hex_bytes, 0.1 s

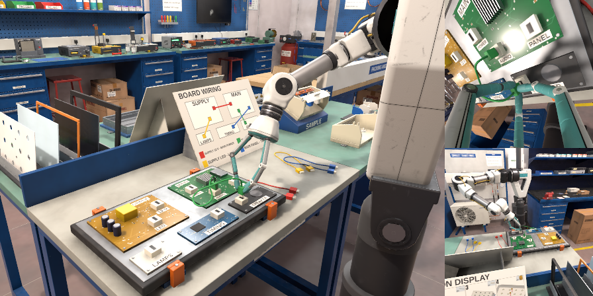R 68 442 824, -33 86 -39, 94 25 -25, 8, tips 0 -14 198, 2 1 195, -12 7 199. Base. Camera 1377, 1 37 93, 100 -2 0

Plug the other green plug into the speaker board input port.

80F80C810800800800F0B800800800800800800800800800800800800
